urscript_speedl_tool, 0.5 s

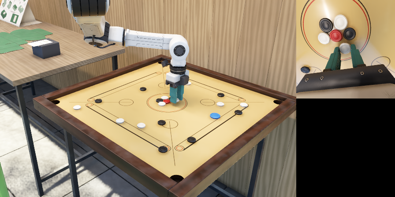R 123 599 1165, 0 100 0, 70 0 71, 30. Base. Camera 626, 0 46 89, 100 0 0

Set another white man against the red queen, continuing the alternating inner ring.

speedl(in_tool([0.008, -0.001, 0.023, 0.00, 0.00, 0.00]), a=5)
rq_move(130)
set_base([0.000, 0.000, 0.000])
